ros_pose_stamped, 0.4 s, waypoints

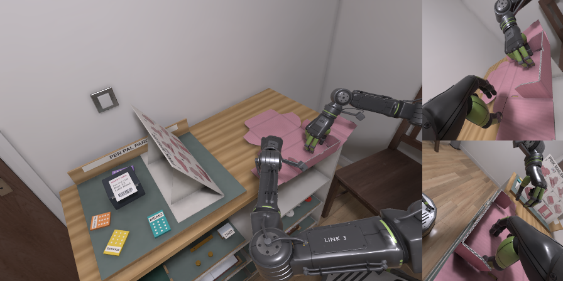R 516 -43 18, 7 1 -100, -7 100 0, 54, tips 15 12 125, 24 81 125, 6 82 125, -10 40 66, -21 39 59. L 548 168 74, 37 -21 -91, -56 72 -40, 40, tips 15 -19 125, 23 -74 125, 6 -74 125, -10 -40 66, -22 -39 59. Base. Camera 29 669 785, 68 -32 -66, -51 -85 -12
right_pose: {position: {x: 0.5157, y: -0.0432, z: 0.0177}, orientation: {x: -0.036, y: 0.999, z: 0.003, w: 0.033}}
right_gripper: {position: 0.0539}
right_thumb: {thumb_x: 0.0152, thumb_y: 0.0123, thumb_z: 0.1247}
right_index: {index_x: 0.0236, index_y: 0.0808, index_z: 0.1252}
right_middle: {middle_x: 0.0059, middle_y: 0.0815, middle_z: 0.1255}
right_ring: {ring_x: -0.0097, ring_y: 0.0402, ring_z: 0.0662}
right_little: {little_x: -0.0211, little_y: 0.0391, little_z: 0.0593}
left_pose: {position: {x: 0.5481, y: 0.1685, z: 0.0736}, orientation: {x: -0.333, y: 0.918, z: -0.164, w: 0.141}}
left_gripper: {position: 0.0397}
left_thumb: {thumb_x: 0.0149, thumb_y: -0.0193, thumb_z: 0.1249}
left_index: {index_x: 0.0234, index_y: -0.0737, index_z: 0.1252}
left_middle: {middle_x: 0.0060, middle_y: -0.0743, middle_z: 0.1251}
left_ring: {ring_x: -0.0098, ring_y: -0.0401, ring_z: 0.0659}
left_little: {little_x: -0.0215, little_y: -0.0395, little_z: 0.0592}
base: {forward: 0.0000, left: 0.0000, turn_left: 0.000}

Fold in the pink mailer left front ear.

right_pose: {position: {x: 0.5145, y: -0.0443, z: 0.0055}, orientation: {x: -0.036, y: 0.999, z: 0.000, w: 0.030}}
right_gripper: {position: 0.0591}
right_thumb: {thumb_x: 0.0158, thumb_y: 0.0111, thumb_z: 0.1248}
right_index: {index_x: 0.0244, index_y: 0.0881, index_z: 0.1256}
right_ring: {ring_x: -0.0098, ring_y: 0.0409, ring_z: 0.0653}
right_little: {little_x: -0.0216, little_y: 0.0392, little_z: 0.0588}
left_pose: {position: {x: 0.5907, y: 0.1751, z: 0.0548}, orientation: {x: -0.230, y: 0.932, z: -0.231, w: 0.160}}
left_gripper: {position: 0.0393}
left_thumb: {thumb_x: 0.0151, thumb_y: -0.0193, thumb_z: 0.1243}
left_index: {index_x: 0.0234, index_y: -0.0738, index_z: 0.1252}
left_middle: {middle_x: 0.0060, middle_y: -0.0744, middle_z: 0.1252}
left_ring: {ring_x: -0.0098, ring_y: -0.0403, ring_z: 0.0656}
left_little: {little_x: -0.0212, little_y: -0.0396, little_z: 0.0589}
base: {forward: -0.0001, left: 0.0001, turn_left: 0.000}
